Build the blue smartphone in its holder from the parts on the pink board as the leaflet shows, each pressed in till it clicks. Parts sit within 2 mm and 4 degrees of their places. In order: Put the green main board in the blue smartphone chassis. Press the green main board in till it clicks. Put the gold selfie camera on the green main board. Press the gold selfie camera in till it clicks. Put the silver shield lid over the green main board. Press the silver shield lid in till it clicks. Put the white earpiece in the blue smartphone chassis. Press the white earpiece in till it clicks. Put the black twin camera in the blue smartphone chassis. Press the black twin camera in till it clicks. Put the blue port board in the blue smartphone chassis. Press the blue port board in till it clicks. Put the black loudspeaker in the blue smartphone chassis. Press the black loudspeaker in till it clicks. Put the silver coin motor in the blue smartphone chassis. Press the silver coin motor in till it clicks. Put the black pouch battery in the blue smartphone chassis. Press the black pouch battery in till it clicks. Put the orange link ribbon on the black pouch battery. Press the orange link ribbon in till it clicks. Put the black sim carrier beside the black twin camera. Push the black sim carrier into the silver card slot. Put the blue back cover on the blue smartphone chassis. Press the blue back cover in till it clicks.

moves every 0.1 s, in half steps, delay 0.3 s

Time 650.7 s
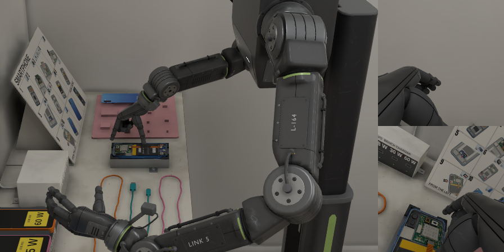C528 R459725651495598481404500527056t513492604i512586605m505536562r492534555l482533550e551670687 L446679512458483589586523546080t513510603i518411604m503411605r489410602l476412586e548660485

R491500659483566513500
R491500659485566515500
R491500657485566517500
R491502657487566519500
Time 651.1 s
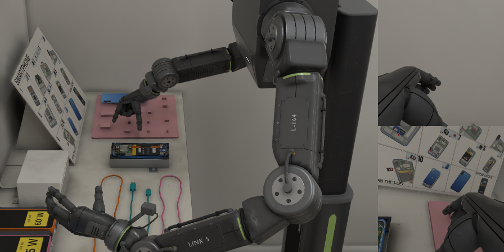C528 R456725676482595474419501559056t513492604i512586605m505536562r492534555l482533550e556668689 L446679512458483589586523546080t513510603i518411604m503411605r489410602l476412586e548660485

R491502655489566519500e485520475
R493502652491566518500e473522475
R493500644493562518500
R494502634495558518500
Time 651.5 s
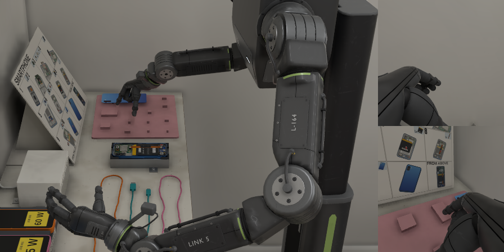C528 R454725701464590476445501584056t513492604i512586605m505536562r492534555l482533550e557670685 L446679512458483589586523546080t513510603i518411604m503411605r489410602l476412586e548660485

R494502620497552516500
R493504604499548516500
R496512584499538512500
R497522562500530510500
